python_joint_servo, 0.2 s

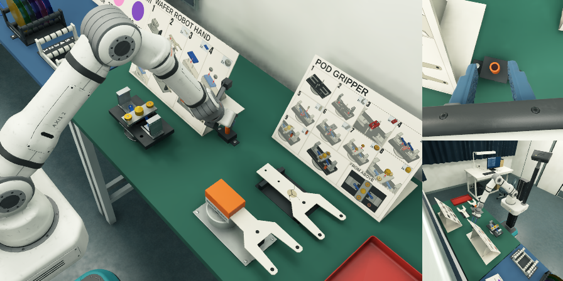R joints 7 45 107 106 16 53, 698 -22 93, 55 19 -81, 31 -95 -1, 38. Torso joints 605. Base. Camera 24 -737 1142, 42 49 -76, 75 -66 0
arm.servo_j([0.125, 0.784, 1.861, 1.849, 0.271, 0.924])
arm.gripper.move(0.038)
torso.move(0.605)
base.move(0.000, 0.000, 0.000)

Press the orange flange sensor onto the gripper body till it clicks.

arm.servo_j([0.123, 0.790, 1.855, 1.856, 0.270, 0.918])
